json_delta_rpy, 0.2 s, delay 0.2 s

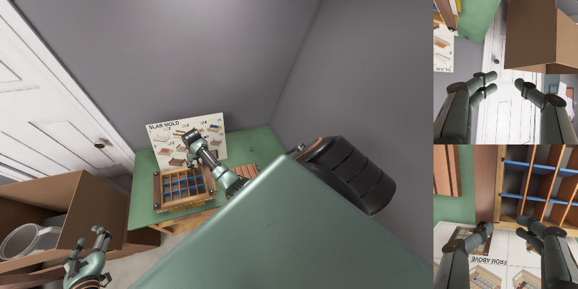R 485 -215 958, -1 0 -100, 26 97 -1, 36, tips 0 -29 146, 12 25 147, -12 25 147. L 394 242 1142, 91 0 -42, -1 100 -2, 28, tips 0 23 145, 12 -22 146, -12 -22 146. Base. Camera 107 -46 1687, 46 -38 -80, -63 -77 0

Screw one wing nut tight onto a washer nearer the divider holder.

{"right": {"position": {"x": -3.8, "y": -16.6, "z": -0.9}, "rotation": {"roll": 0.1, "pitch": 0.1, "yaw": 4.5}, "grip": 0.26}, "left": {"position": {"x": 0.9, "y": -0.2, "z": -0.3}}}
